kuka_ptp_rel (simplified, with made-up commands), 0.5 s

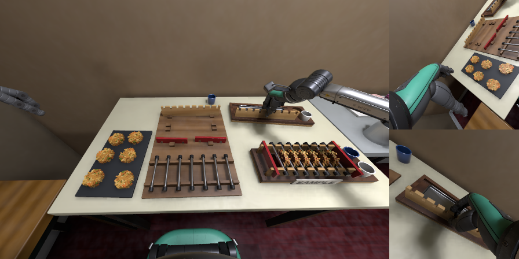R joints 83 71 -80 104 -123 58 -131, 573 -335 53, 3 1 -100, 99 -13 3, 3, tips 15 37 124, 25 54 126, 7 55 124, -10 43 56, -22 41 51. L joints 70 123 -48 126 125 -60 -20, 346 395 220, 0 -1 -100, -90 43 0, 96, tips 15 12 123, 21 -106 124, 4 -106 125, -13 -107 122, -28 -104 102. Torso joints 233. Base. Camera 143 -2 423, 67 -2 -74, -3 -100 0

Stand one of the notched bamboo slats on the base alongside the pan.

R: PTP_REL {A1 0.07, A2 0.26, A3 0.14, A4 0.46, A5 0.05, A6 0.26, A7 0.09}
R: GRIP(17.1)
R: SET_thumb({thumb_x -0.9, thumb_y -13.8, thumb_z 2.4})
R: SET_index({index_x 1.0, index_y 12.1, index_z 1.1})
R: SET_middle({middle_x 0.1, middle_y 11.6, middle_z 1.9})
R: SET_ring({ring_x 0.1, ring_y -1.7, ring_z 2.7})
R: SET_little({little_x 0.3, little_y -2.0, little_z 1.8})
L: PTP_REL {A1 0.10, A2 0.13, A3 -0.17, A4 0.07, A5 0.07, A6 0.06, A7 -0.13}
